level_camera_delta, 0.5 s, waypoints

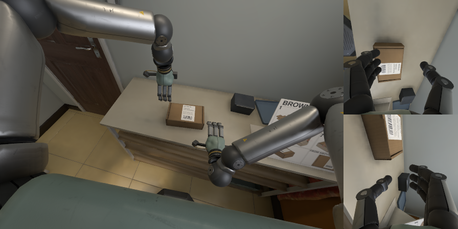R 198 531 316, 16 31 94, 5 -95 30, 40, tips 0 -29 145, 23 27 147, 0 28 147, -23 28 147. L -25 433 494, 4 97 23, 14 -23 96, 90, tips 0 55 145, 23 -53 147, 0 -54 147, -23 -54 147. Base. Head 10 52. Camera 1445, 0 79 61, 100 0 0

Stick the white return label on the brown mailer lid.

R499500499500500500501t500500500i500500500m500500500r500501500 L500500500500500500501t500500500i500500500m500499500r500500500 B500500500 E499500
